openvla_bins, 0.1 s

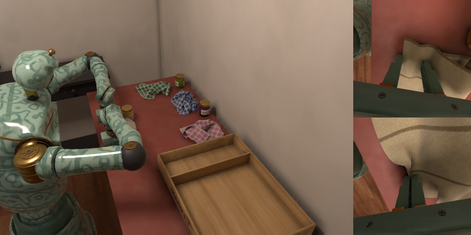R -256 158 1280, 2 80 60, 93 -23 28, 2. L -314 62 1410, 1 80 60, 94 -21 28, 34. Base. Camera 906, -1 -80 -60

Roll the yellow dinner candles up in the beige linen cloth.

128 128 128 128 128 128 7 129 128 128 128 128 128 75 128 128 128
